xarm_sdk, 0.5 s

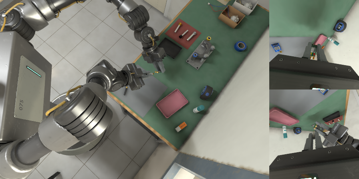R 583 88 153, 76 28 -59, -33 94 3, 9. L 658 132 93, 40 -54 -74, 63 -42 65, 19. Camera 490 -207 908, 3 29 -96, 100 -9 0
right.set_servo_cartesian([583.2, 88.2, 152.7, 177.3, 54.1, -162.9])
right.set_gripper_position(68)
left.set_servo_cartesian([658.4, 132.1, 93.2, 138.8, 10.0, 47.9])
left.set_gripper_position(145)

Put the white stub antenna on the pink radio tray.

right.set_servo_cartesian([588.8, 71.1, 146.8, 152.2, 47.0, -194.3])
right.set_gripper_position(48)
left.set_servo_cartesian([658.8, 132.2, 92.5, 138.8, 10.0, 48.0])
left.set_gripper_position(0)
